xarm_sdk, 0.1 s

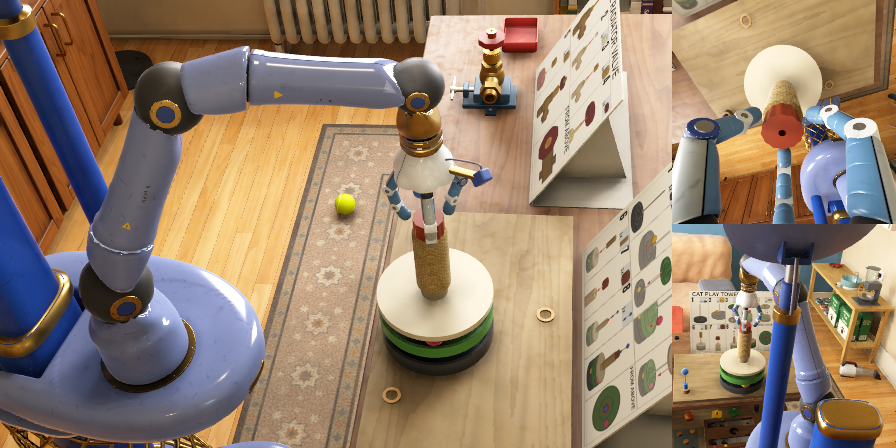R 470 221 294, 0 0 -100, -63 -78 0, 57, tips 0 -37 147, 32 18 147, -32 19 146. Base. Camera 796 -711 1311, -32 62 -71, 93 33 -13
arm.set_servo_cartesian([470.4, 220.6, 294.2, -180.0, 0.0, -38.8])
arm.set_gripper_position(343)
arm.move_thumb(0.0, -36.8, 146.7)
arm.move_index(32.0, 17.8, 146.8)
arm.move_middle(-31.6, 18.6, 146.4)
base.move(0.0, 0.0, 0.0)

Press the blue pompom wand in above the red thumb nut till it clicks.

arm.set_servo_cartesian([469.7, 221.4, 293.9, -180.0, 0.0, -38.8])
arm.set_gripper_position(345)
arm.move_thumb(0.0, -37.0, 146.7)
arm.move_index(32.3, 18.1, 146.9)
arm.move_middle(-31.2, 18.0, 146.4)
